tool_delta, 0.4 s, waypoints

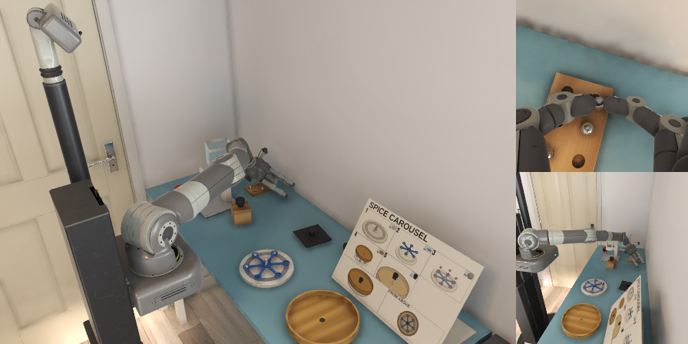R 1 1045 1827, 46 81 36, 69 -8 -72, 8, tips 0 -20 158, 30 117 164, 0 12 160, -30 116 164. Camera 1073, -3 47 88, 100 5 0

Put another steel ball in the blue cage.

R482539441493504507492t500503499i500493505m500496498r500499500
